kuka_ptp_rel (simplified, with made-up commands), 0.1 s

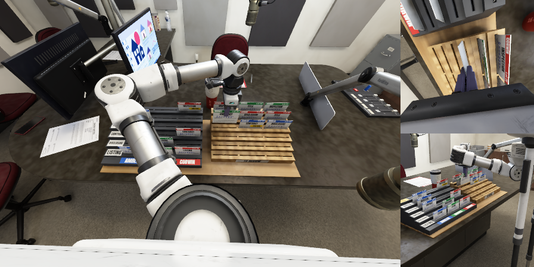R joints -43 104 86 108 76 89 24, 699 -105 202, 1 0 -100, 100 0 1, 1. Torso joints 609. Base. Head 2 52. Camera 245 2 633, 61 2 -79, 3 -100 0

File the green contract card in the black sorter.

PTP_REL {A1 -2.96, A2 0.45, A3 -1.48, A4 0.76, A5 -0.95, A6 0.97, A7 1.80}
GRIP(0.2)
